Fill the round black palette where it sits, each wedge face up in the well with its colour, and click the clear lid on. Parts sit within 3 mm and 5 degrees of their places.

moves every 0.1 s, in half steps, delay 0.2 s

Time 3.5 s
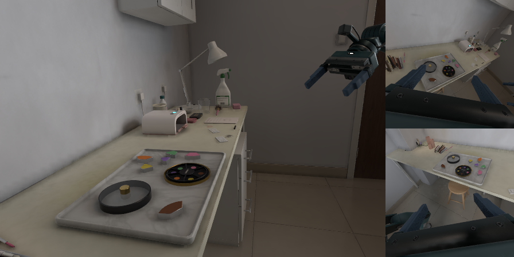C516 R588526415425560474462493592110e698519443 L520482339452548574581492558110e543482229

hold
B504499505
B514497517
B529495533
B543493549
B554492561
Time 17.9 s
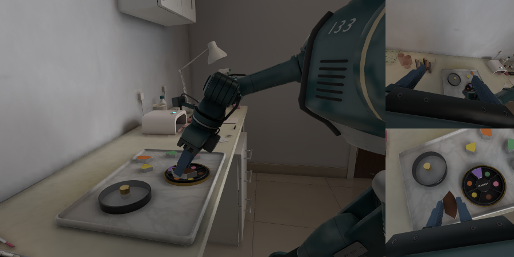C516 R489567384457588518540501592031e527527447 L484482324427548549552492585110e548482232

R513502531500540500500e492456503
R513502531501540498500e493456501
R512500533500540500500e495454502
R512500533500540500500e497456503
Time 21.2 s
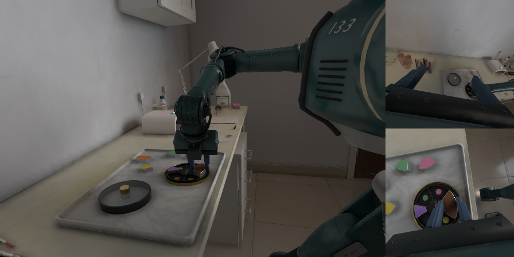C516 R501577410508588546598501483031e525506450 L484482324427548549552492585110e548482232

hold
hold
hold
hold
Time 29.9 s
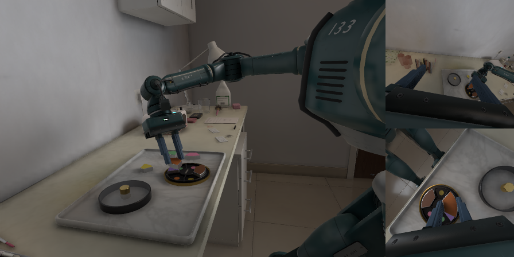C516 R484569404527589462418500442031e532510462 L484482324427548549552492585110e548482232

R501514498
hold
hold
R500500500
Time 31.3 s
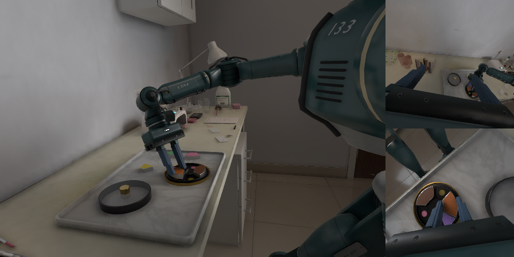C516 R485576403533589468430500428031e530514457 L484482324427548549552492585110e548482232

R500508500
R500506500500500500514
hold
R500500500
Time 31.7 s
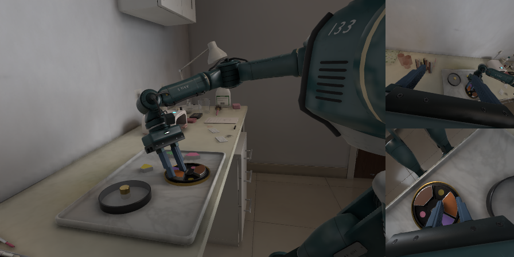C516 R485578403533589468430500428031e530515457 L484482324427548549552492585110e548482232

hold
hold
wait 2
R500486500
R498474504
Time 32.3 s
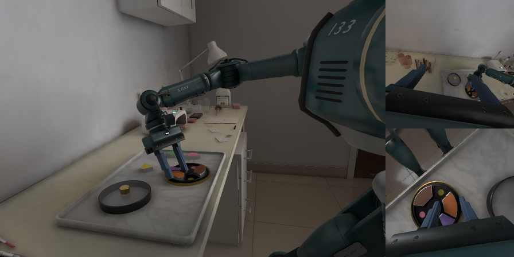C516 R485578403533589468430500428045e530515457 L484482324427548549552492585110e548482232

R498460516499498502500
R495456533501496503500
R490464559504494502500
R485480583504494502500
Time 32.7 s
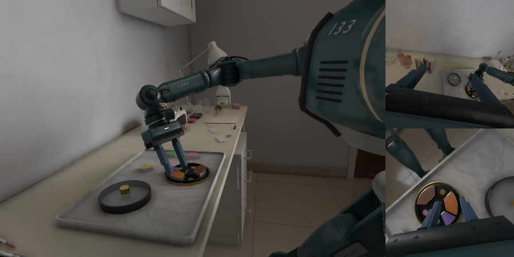C516 R485574404533589468431500428045e530513458 L484482324427548549552492585110e548482232

R482492594503494503500e517486522
R483498597503496503500e514488519
R483500597503494503500
R481504596503494503500
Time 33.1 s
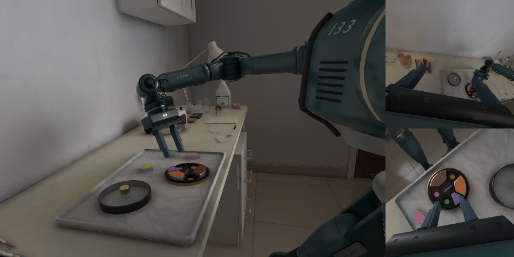C516 R482568420532590471434500425045e533509462 L484482324427548549552492585110e548482232

R483512593504494502500
R484518584504494502500
R490528559503496503500
R493532532503496503500
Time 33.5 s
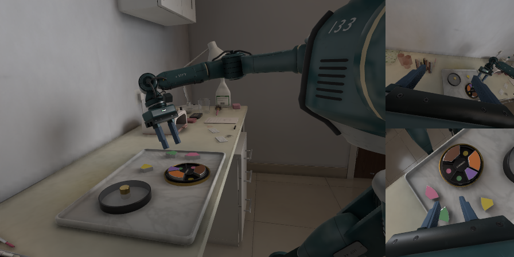C516 R479569440531591474437500423045e534509464 L484482324427548549552492585110e548482232

R496524514
R498508504
hold
hold
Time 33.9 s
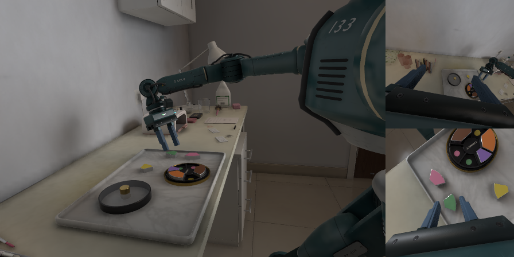C516 R477575448530592476439500421045e534511463 L484482324427548549552492585110e548482232

R502510501500504500500
R504520502500508500500
R502522501500508500500
R500518500
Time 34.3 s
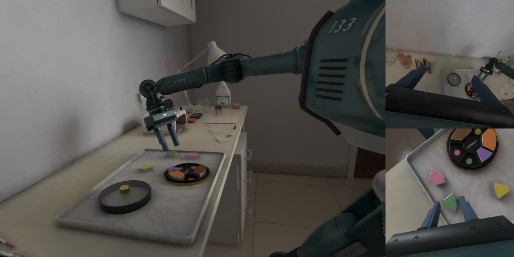C516 R477576448530592476438500421045e534511464 L484482324427548549552492585110e548482232

R501514498500502500500
R501510498500500500481
hold
R500502500
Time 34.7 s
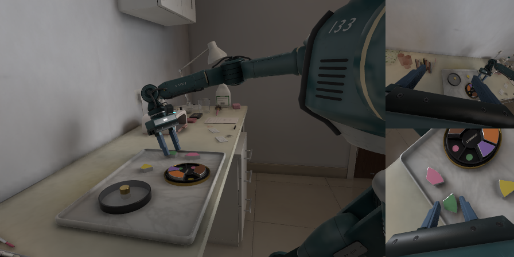C516 R478580449529592475435500424045e534514464 L484482324427548549552492585110e548482232

hold
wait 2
R502502501500502500490
R503502499
R503502499500500500500
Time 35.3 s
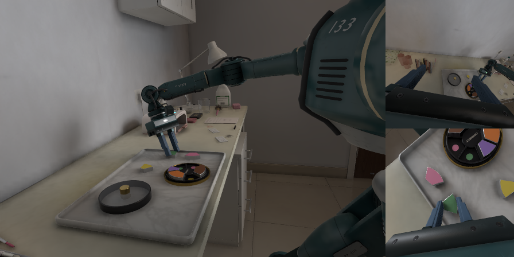C516 R478580448529592475435500424032e534514464 L484482324427548549552492585110e548482232

hold
hold
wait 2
R502490501
R502478501500502500500
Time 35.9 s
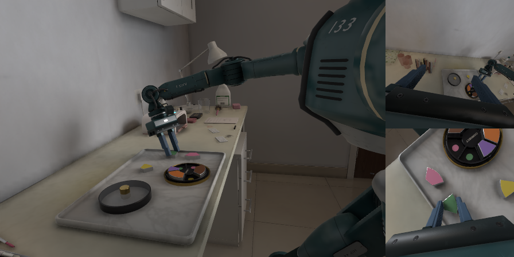C516 R478580448529592475435500424031e535514464 L484482324427548549552492585110e548482232

R498468499500516500500
R499470497500532500500
R500472494500540500500
R502476490499540502500
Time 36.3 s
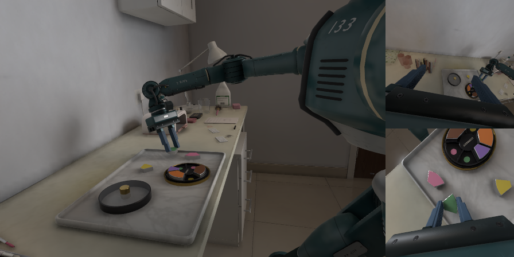C516 R478576448527592473430500429031e536512466 L484482324427548549552492585110e548482232

R503478482499540502500
R505482478500540500500
R506486476500540500500e525486523
R506492474500540500500
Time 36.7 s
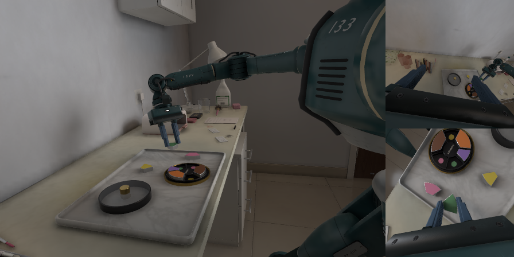C516 R478571446518592467412500452031e541510471 L484482324427548549552492585110e548482232

R507494473499540502500
R505494472499540502500
R505496474500540500500
R505498474500540500500
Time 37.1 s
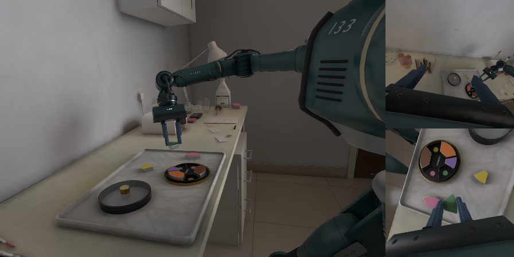C516 R480569440508593463402500479031e546508476 L484482324427548549552492585110e548482232

R507500473500540500500
R507500473499540502500
R507500473499540502500
R506500474500538500500
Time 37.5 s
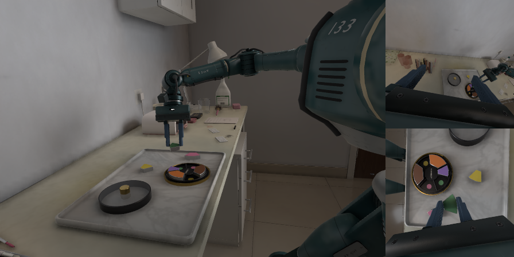C516 R481568435497593462400500508031e551507479 L484482324427548549552492585110e548482232

R506500474498538499500
R506500474500540500500e510488508
R506502474500540500500e508488506
R506502474500540500500e502490501
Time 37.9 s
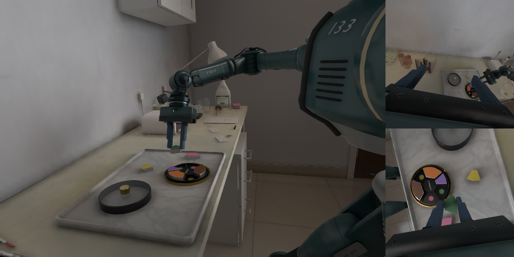C516 R482568429487592464407500535031e554506482 L484482324427548549552492585110e548482232

R506504474500540500500e500494500
R506504474499542502500e500492500
R506506474499542502500
R506508476500540500500
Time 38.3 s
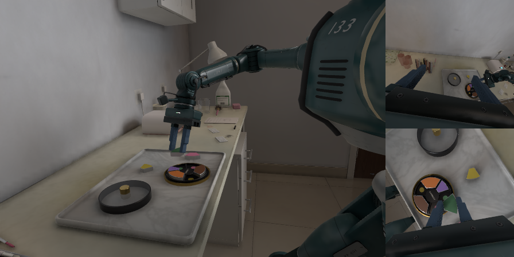C516 R483569424477593470421500561031e555504482 L484482324427548549552492585110e548482232

R504514480500540500500
R504518486500538500500
R502518494500524500500
R501514498
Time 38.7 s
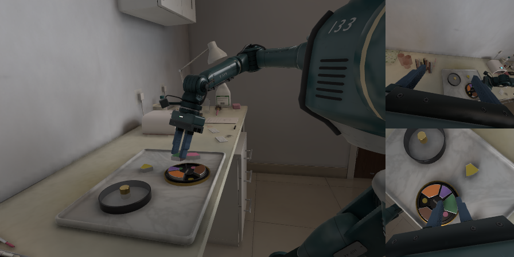C516 R484571419469592478441500581031e554503481 L484482324427548549552492585110e548482232

R500508500
hold
hold
hold
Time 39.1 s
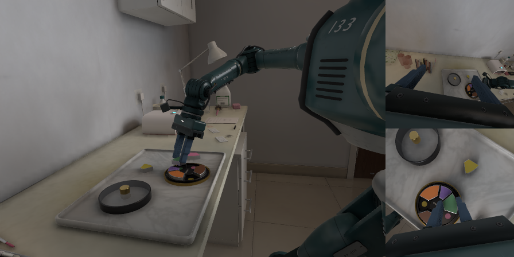C516 R484574419468593480447500585031e553505481 L484482324427548549552492585110e548482232

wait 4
R497500501
R497504501
R497508501
R499510502
R500510500
R500512500
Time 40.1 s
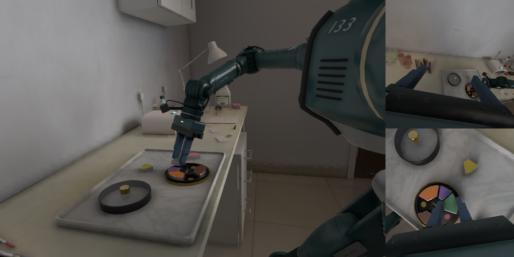C516 R484575419468593480447500585031e553505481 L484482324427548549552492585110e548482232

R500512500
R500510500
R501506498
R501506498
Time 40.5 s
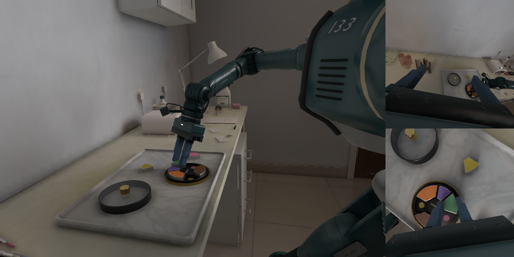C516 R484577419468593480447500585031e553506480 L484482324427548549552492585110e548482232

R500504500500500500514
hold
hold
hold
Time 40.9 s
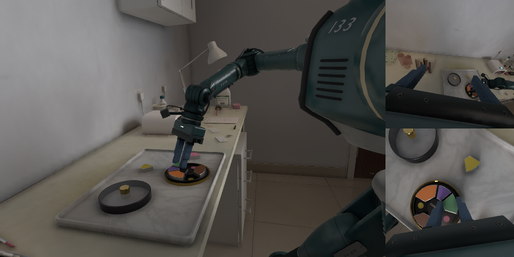C516 R484578419468593480447500585036e552507480 L484482324427548549552492585110e548482232

hold
hold
R500486500
R501474503500502500500e503484503
R505466513500514500500e512478507
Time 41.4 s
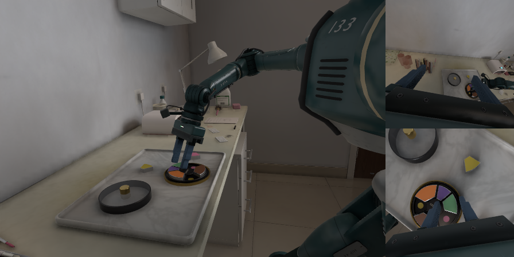C516 R484578419468593480447500585045e552507480 L484482324427548549552492585110e548482232

R511466526500526500500
R515476541500534500500
R518486551499536502500
R521496554499534502500
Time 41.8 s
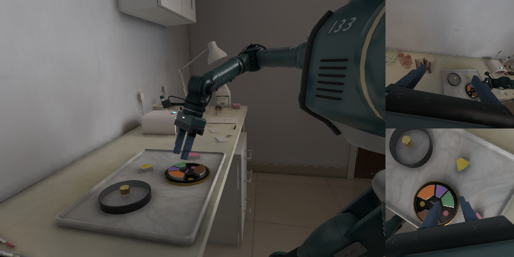C516 R485571423466593484458500591045e555503482 L484482324427548549552492585110e548482232

R522500555500534500500
R522506555500534500500
R520510552500534500500
R516518544500532500500
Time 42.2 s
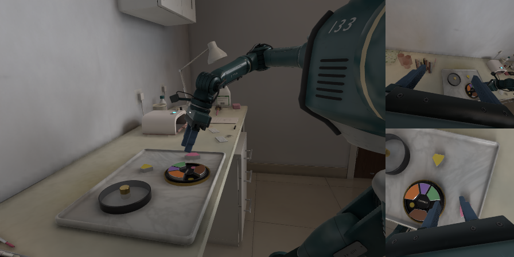C516 R490570434462592493482500598045e564503486 L484482324427548549552492585110e548482232

R511524531500528500500e511506505
R506520516500516500500e502502501
hold
hold
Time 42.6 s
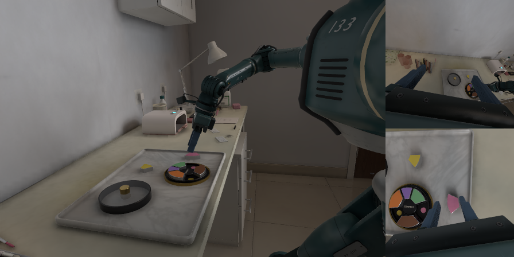C516 R493574442462592501504500600045e569505488 L484482324427548549552492585110e548482232

hold
R501510503500504500500
R502520505500506500500
R502522505500506500500
R501518503
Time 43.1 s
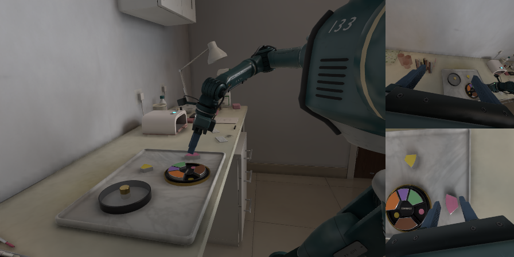C516 R493576443462592502506500600045e569505488 L484482324427548549552492585110e548482232

R502514501
R500510500500500500480
R498504499
R498502499
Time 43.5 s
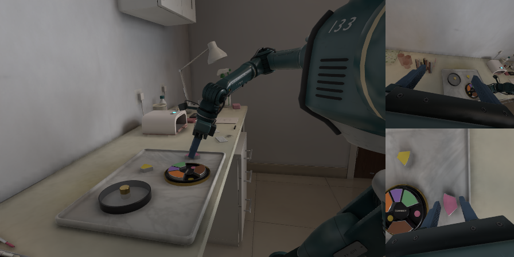C516 R494580443462592503508500600045e569507488 L484482324427548549552492585110e548482232

hold
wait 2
R497500501500500500491
hold
R500500500
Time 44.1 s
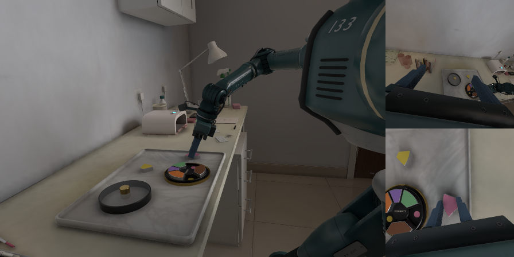C516 R493580443462592503508500600031e568507488 L484482324427548549552492585110e548482232

hold
R500498500
R500488500
R500476500500498500500
R500476500501486498500
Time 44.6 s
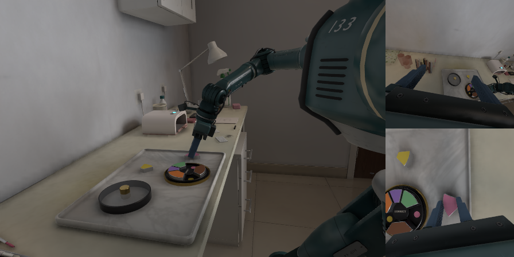C516 R493580443462592503508500600031e568507488 L484482324427548549552492585110e548482232

R500482500501470498500
R501484498500462500500
R502484496500460500500
R502486496500460500500
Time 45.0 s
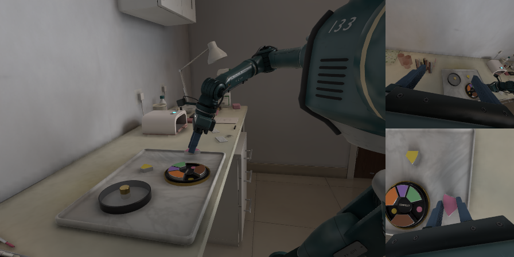C516 R493575443462593498494500600031e570505489 L484482324427548549552492585110e548482232

R500488494500460500500
R501488492500460500500e504490502 Le502500501
R500488489500460500500
R500490489501460498500
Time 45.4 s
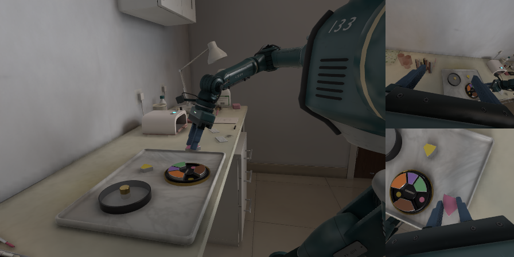C516 R494572442464592487466500594031e573504490 L484482324427548549552492585110e548482232

R501492487501460498500
R502494486500460500500
R502494486500460500500
R502496486498460499500
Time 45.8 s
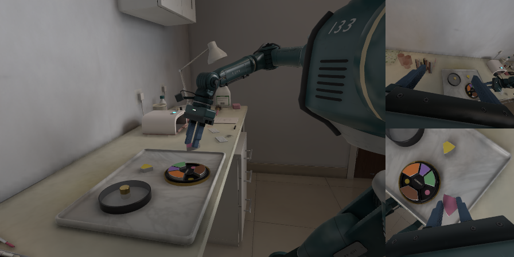C516 R494570440469592478441500580031e573503489 L484482324427548549552492585110e548482232

R502496486498460499500
R502496484500460500500
R502498484501460498500
R502500484501460498500
